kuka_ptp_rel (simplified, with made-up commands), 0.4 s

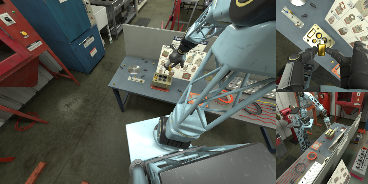R joints 24 2 -4 127 15 38 42, 533 -200 1087, 28 3 -96, 17 -99 2, 21, tips 0 -24 175, 30 108 170, 0 20 178, -30 106 171. Torso joints 475. Base. Camera 9 188 1614, 54 -12 -83, -22 -98 0

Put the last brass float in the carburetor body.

PTP_REL {A1 -0.70, A2 2.36, A3 -2.04, A4 3.62, A5 -3.78, A6 -8.19, A7 17.10}
GRIP(6.1)
